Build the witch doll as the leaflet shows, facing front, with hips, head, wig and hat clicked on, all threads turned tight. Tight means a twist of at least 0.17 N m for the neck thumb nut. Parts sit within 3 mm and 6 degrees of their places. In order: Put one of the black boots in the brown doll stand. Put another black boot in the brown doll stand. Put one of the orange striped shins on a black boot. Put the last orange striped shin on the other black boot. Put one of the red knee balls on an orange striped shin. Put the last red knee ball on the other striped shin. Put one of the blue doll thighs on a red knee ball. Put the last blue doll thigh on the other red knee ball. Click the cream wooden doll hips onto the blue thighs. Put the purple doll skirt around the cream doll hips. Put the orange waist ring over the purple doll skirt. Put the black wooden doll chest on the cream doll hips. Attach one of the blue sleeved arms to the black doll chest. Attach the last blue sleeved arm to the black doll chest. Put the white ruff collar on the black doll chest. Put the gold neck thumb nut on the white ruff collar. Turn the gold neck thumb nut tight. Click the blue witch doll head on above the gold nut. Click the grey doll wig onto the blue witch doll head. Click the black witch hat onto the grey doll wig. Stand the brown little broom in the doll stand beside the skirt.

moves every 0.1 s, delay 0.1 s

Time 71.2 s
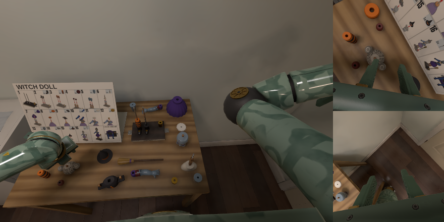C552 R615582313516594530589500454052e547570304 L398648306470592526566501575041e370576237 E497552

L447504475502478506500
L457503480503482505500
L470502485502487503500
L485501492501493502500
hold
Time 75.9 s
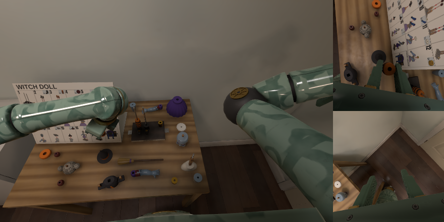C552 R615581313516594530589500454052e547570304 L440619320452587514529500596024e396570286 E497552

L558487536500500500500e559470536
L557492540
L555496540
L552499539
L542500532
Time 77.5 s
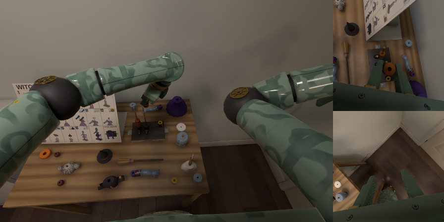C552 R615582313516594530589500454052e547570304 L476615349453587517529497596024e442561303 E497552

L493505501e494508497
L497507500
L499507500
L500507500
hold
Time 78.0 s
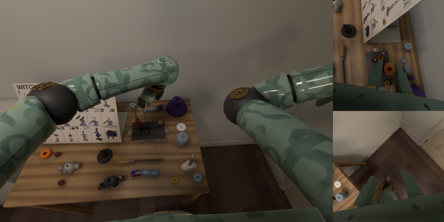C552 R615582313516594530589500454052e547570305 L473617351452586518529496596024e438564302 E497552

hold
hold
hold
L500501499
L499495499
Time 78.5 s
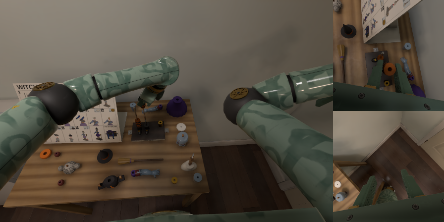C552 R615582313516594530589500454052e547570305 L473617351452586519529495596024e439564302 E497552

L499494500
hold
hold
hold
L500498500
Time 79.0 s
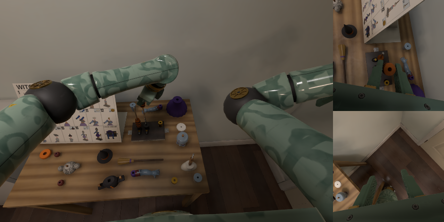C552 R615582313516594530589500454052e547570304 L473616350452586518528496596024e438563302 E497552

hold
hold
hold
hold
L501503499
L502506499
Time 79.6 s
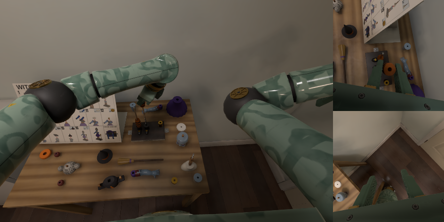C552 R615582313516594530589500454052e547570304 L473616350452586518529496596024e438562302 E497552

L502508499
L501507499
L500506499
hold
hold
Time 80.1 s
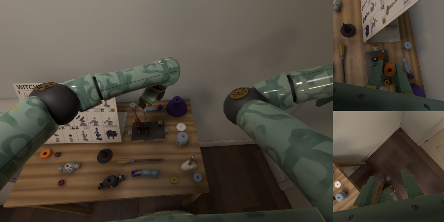C552 R615582313516594530589500454052e547570305 L474618351452586519529495596024e439564302 E497552

hold
L497499500
L497494500
L498493500
L500496499
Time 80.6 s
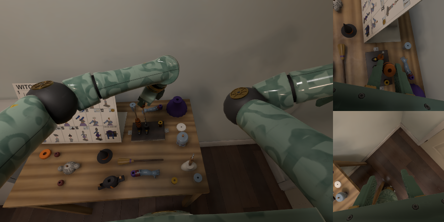C552 R615582313516594530589500454052e547570304 L473616350452586518529496596023e439563302 E497552

hold
hold
L498502500
L496504501
L496507500
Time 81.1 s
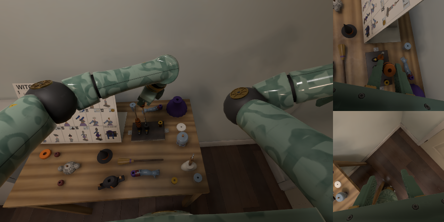C552 R615582313516594530589500454052e547570304 L473617350452586518529496596023e438563302 E497552

L499507500
L500506499
hold
hold
L500500499
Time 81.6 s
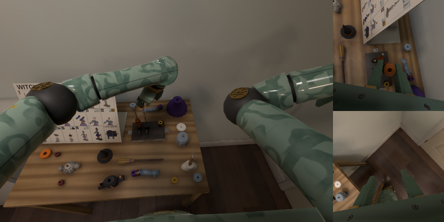C552 R615582313516594530589500454052e547570305 L472617351452586519529495596023e438564302 E497552

L500494499
L500493500
hold
hold
hold
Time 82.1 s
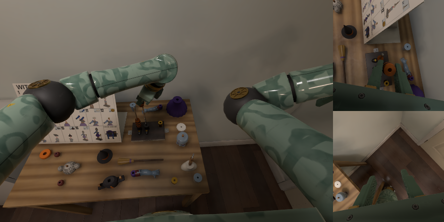C552 R615582313516594530589500454052e547570304 L472616350452586518529496596023e437563302 E497552

L502502500
L504505500
L504507500
L502507500
L500505500
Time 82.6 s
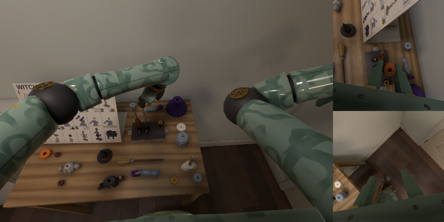C552 R615582313516594530589500454052e547570304 L473618351452586518529496596023e439564302 E497552

hold
hold
L499499500
L499494499
L499493499
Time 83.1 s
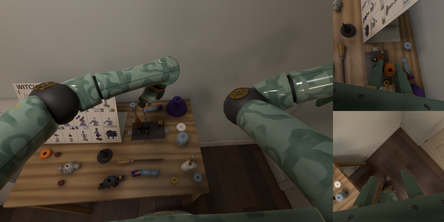C552 R615582313516594530589500454052e547570304 L473617351452586518529496596023e439564302 E497552

hold
hold
hold
L498502499
L497505497
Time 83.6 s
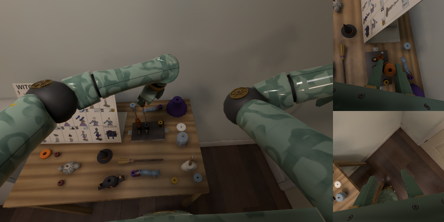C552 R615582313516594530589500454052e547570304 L473616351452586518529496596023e439563302 E497552

L497507497
L499507498
hold
hold
hold
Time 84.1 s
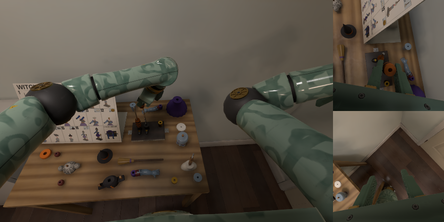C552 R615582313516594530589500454052e547570305 L472618350452586519529495596023e438564302 E497552

L500500499
L500495499
L499493500
hold
hold
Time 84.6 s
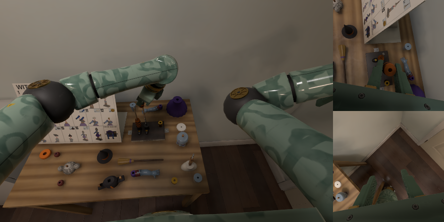C552 R615582313516594530589500454052e547570304 L472616350452586518529496596023e437563302 E497552

hold
L502503499
L503505499
L502507499
L500506499
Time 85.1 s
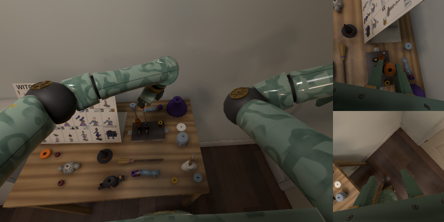C552 R615582313516594530589500454052e547570304 L473617350452586518529496596023e438563302 E497552

L500505499
hold
hold
L500499499
L500494499
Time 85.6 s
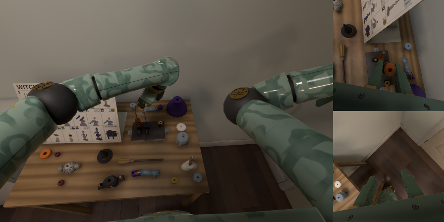C552 R615582313516594530589500454052e547570305 L473618350452586519529495596023e439564302 E497552

L499493500
hold
hold
hold
L499502502
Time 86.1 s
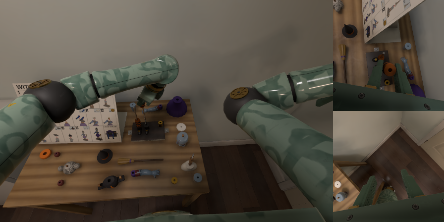C552 R615582313516594530589500454052e547570304 L473616350452586518529496596023e438562302 E497552

L499505504
L499507503
L500506501
L500505500
hold
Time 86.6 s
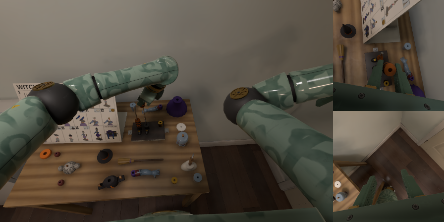C552 R615582313516594530589500454052e547570305 L473618351452586518529496596023e439564302 E497552

hold
L500499500500500498500
L500494499
L499492498500500495500
L500495496500500492500e485504498
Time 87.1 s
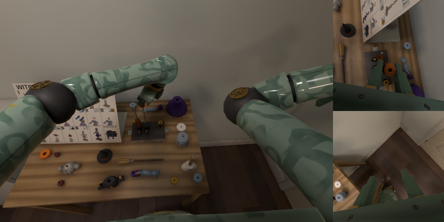C552 R615582313516594530589500454052e547570304 L473616351454587518529495596023e438563302 E497552

L500498496500500493500
hold
hold
hold
hold
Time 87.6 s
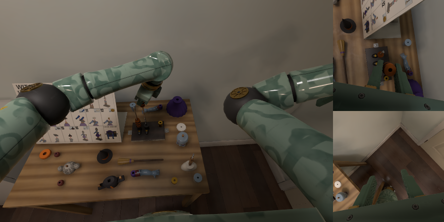C552 R615582313516594530589500454052e547570304 L473615350460590518528493596023e433564301 E497552

L500502500
L500505500
L501506499
L501505499
L500505499
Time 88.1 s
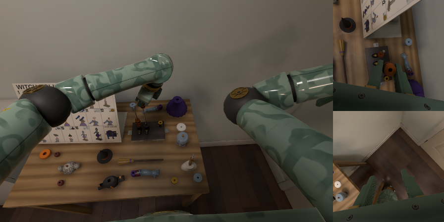C552 R615582313516594530589500454052e547570304 L473618350460590518528493596023e434565301 E497552

L499506500
L500500500
hold
hold
hold
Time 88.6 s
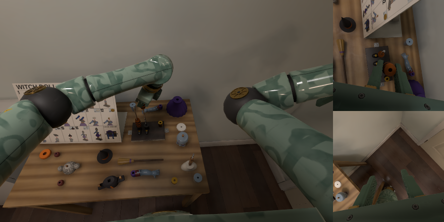C552 R615582313516594530589500454052e547570304 L473618350460590518528493596023e434566301 E497552

hold
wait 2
L500503499
L500506499
L500506499
L500502499
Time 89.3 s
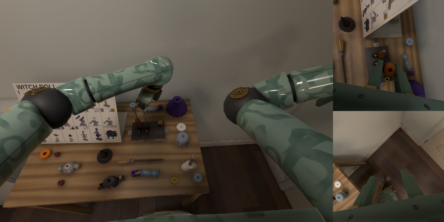C552 R615582313516594530589500454052e547570304 L473620350460590518528493596023e434566301 E497552

hold
hold
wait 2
L500511499
L500522499
L500530500
